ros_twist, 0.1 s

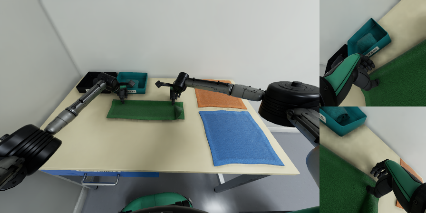R 620 -167 830, -8 1 -100, 99 -14 -8, 38, tips 15 20 124, 21 74 125, 4 72 125, -12 71 122, -28 74 109. L 670 129 830, -7 3 -100, -99 15 7, 38, tips 15 -20 124, 21 -74 125, 4 -73 125, -12 -72 121, -28 -73 109. Base. Head -8 42. Camera 122 -12 1330, 67 -10 -73, -14 -99 1

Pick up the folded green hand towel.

right_twist: {linear: {x: 0.022, y: -0.005, z: -0.004}, angular: {x: 0.00, y: 0.00, z: 0.00}}
right_gripper: {position: 0.036}
right_thumb: {thumb_x: 0.000, thumb_y: 0.000, thumb_z: 0.000}
right_index: {index_x: 0.000, index_y: 0.000, index_z: 0.000}
right_middle: {middle_x: 0.000, middle_y: 0.000, middle_z: 0.000}
right_ring: {ring_x: 0.000, ring_y: 0.000, ring_z: 0.000}
right_little: {little_x: 0.000, little_y: 0.000, little_z: 0.000}
left_twist: {linear: {x: 0.019, y: -0.010, z: 0.001}, angular: {x: 0.00, y: 0.00, z: 0.00}}
left_gripper: {position: 0.036}
left_thumb: {thumb_x: 0.000, thumb_y: 0.000, thumb_z: 0.000}
left_index: {index_x: 0.000, index_y: 0.000, index_z: 0.000}
left_middle: {middle_x: 0.000, middle_y: 0.000, middle_z: 0.000}
left_ring: {ring_x: 0.000, ring_y: 0.000, ring_z: 0.000}
left_little: {little_x: 0.000, little_y: 0.000, little_z: 0.000}
cmd_vel: {linear: {x: 0.000, y: 0.000}, angular: {z: 0.00}}
head: {pan: 0.00, tilt: 0.00}
